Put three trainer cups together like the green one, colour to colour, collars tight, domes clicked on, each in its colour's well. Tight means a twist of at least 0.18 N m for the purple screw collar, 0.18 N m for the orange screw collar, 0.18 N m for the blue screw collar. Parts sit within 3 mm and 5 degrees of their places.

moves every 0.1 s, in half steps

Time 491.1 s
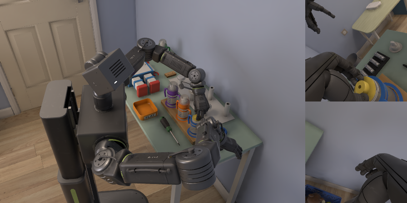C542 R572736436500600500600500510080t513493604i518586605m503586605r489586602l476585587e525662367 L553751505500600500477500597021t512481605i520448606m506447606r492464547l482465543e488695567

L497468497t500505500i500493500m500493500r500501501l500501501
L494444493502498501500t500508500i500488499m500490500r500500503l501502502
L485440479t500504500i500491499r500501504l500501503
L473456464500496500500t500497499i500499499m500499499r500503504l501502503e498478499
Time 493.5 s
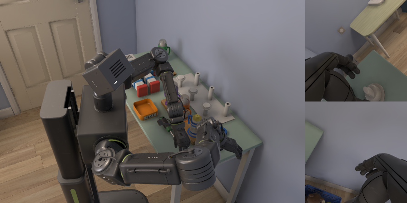C542 R572736436500600500600500510080t513493604i518586605m503586605r489586602l476585587e525662367 L529773468500600500464500593048t512492605i520431605m505431606r492466555l482467550e502703557

L498556499m500505500
L498552499t500496500i500505500m500505500
L496540499t500496500i500505500m500505500
L497526501t500496500i500505500m500505500
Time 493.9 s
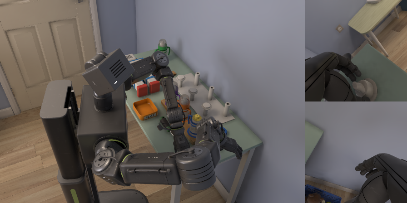C542 R572736436500600500600500510080t513493604i518586605m503586605r489586602l476585587e525662367 L529781468500600500464500593036t513486605i520437605m505437606r492466555l482467550e503708556

L497516501t500496500i500506500m500506500
L498508499t500495500i500505500m500506500
Lt500495500i500506500m500506500
Lt500495500i500506500m500506500
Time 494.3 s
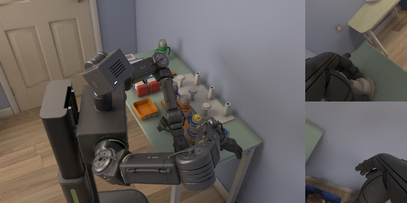C542 R572736436500600500600500510080t513493604i518586605m503586605r489586602l476585587e525662367 L529783468500600500464500593027t513483605i520443606m505443606r492466555l482467550e503709556

Lt500499500i500502500m500501500
Lt500493498i499502499m500502498
Lt501488497i499503498m500504497r500500498l500500498
L497480501t501485496i499505498m500506497l501500498
L499444502t501487497r500500497e500458506
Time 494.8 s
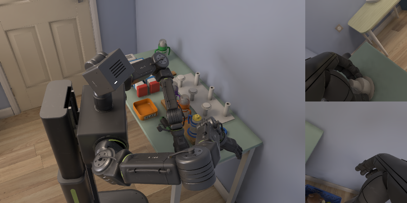C542 R572736436500600500600500510080t513493604i518586605m503586605r489586602l476585587e525662367 L529782468500600500464500593025t513481604i520443605m505444605r492466554l482467548e503709556

L502406505500498500500i499506499l501499498
L505382510m500507498r500500498
L512370520500498500500r500500498l500500498
L520368531500498500500
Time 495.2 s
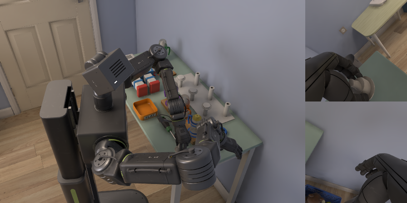C542 R572736436500600500600500510080t513493604i518586605m503586605r489586602l476585587e526662367 L530766470500600500463500593025t513481604i520443605m505444605r492466551l483466546e501698559

L529376546500498500500r500500498l500500498
L539388565
L551408583500498500500r500500498l500499498
L561430597500498500500
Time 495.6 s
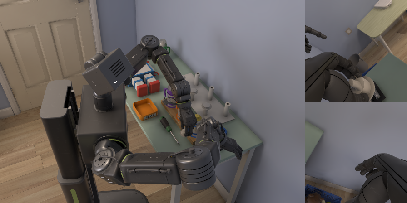C542 R572736436500600500600500510080t513493604i518586605m503586605r489586602l476585587e526662367 L536747480500600500462500593025t513481604i520443605m505444605r492466549l482466544e492690565

L568454606
L572470612500498500500r499499499l500499499e465502518
L567488604500498500500
L555508589
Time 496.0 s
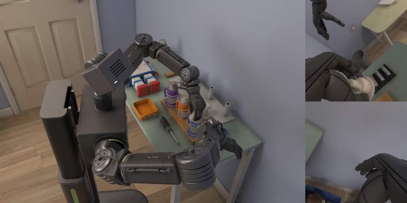C542 R572736436500600500600500510080t513493604i518586605m503586605r489586602l476585587e525662367 L548741497500600499461501592025t513481604i520443605m505444605r491466548l482465543e485690568

L538518562502498501500
Lr500499499
hold
L501502503
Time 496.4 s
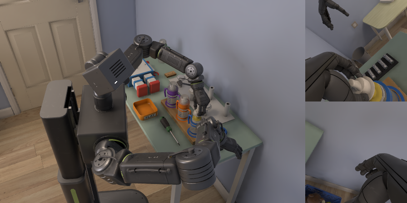C542 R572736436500600500600500510080t513493604i518586605m503586605r489586602l476585587e525662367 L553743505500600500460500592025t513481604i520443605m505444605r491465547l482465543e485692569

hold
hold
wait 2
L496510499
L498520499
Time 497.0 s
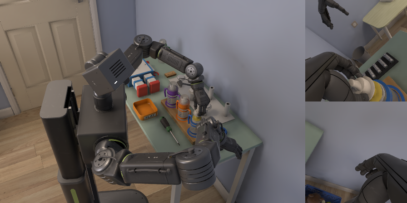C542 R572736436500600500600500510080t513493604i518586605m503586605r489586602l476585587e525662367 L553744505500600500460500592025t513481604i520443605m505444605r491465547l482465543e485692568

L498524499
L498522499
L499518497
L499516497
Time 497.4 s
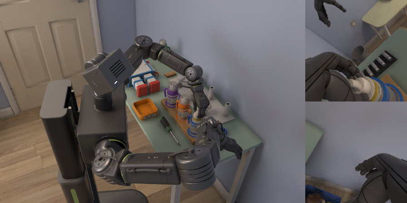C542 R572736436500600500600500510080t513493604i518586605m503586605r489586602l476585587e525662367 L553748506500600500460500592025t513481604i520443605m505444605r491465547l482465543e485693568

L498512499
L498510499
hold
hold
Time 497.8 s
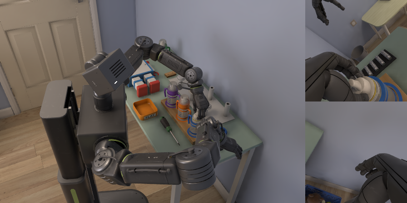C542 R572736436500600500600500510080t513493604i518586605m503586605r489586602l476585587e525662367 L553750506500600500460500592025t513481604i520443605m505444605r491465547l482465543e485694568

hold
hold
L498500499t500494499i500503499m500503499
L498502499t499500500i500501500m500501500
Lt500501500i500499500m500499500
